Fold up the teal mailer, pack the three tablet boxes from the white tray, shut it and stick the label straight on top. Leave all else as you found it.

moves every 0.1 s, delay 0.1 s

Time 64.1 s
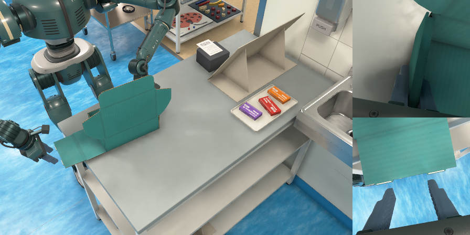C547 R381754438536591522553500415050e297704467 L470753486519590461415495447009e488671569

R507502504 L500501500496500504500
R511501507
R510496506 L500501499499500499500
R507492504 L500501499501500497500
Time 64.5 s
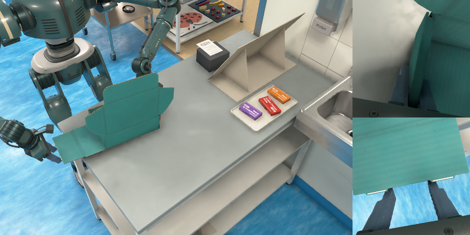C547 R384754440536591522553499415050e299705466 L470752486516590459415491447009e489672571

R506486504 L499501499501500496500
R507480504 L499501499501500495500
R509477506 L498501499501500496500
R511475507501500500500 L498502499501500496500
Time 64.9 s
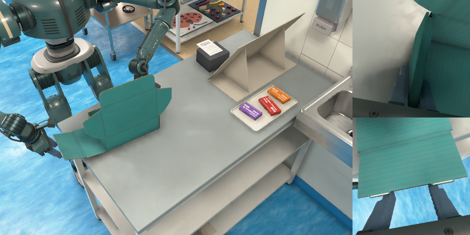C547 R387746442536591522553499415050e301703465 L470752486522590463415498447009e487671568

R514475509505498503500 L498502499501500497500
R517476510511498506500
R522481513522508509500
R525486515530521512500 L499501499499501498500
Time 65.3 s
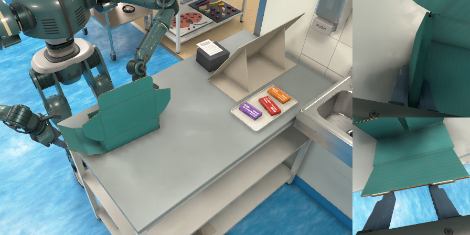C547 R394736446530588537550519415050e313702461 L470753486523591465416501446009e487671566

R527490517532531510500
R527493517529538507503
R526497515522545506500
R526499514514550507505e474510509
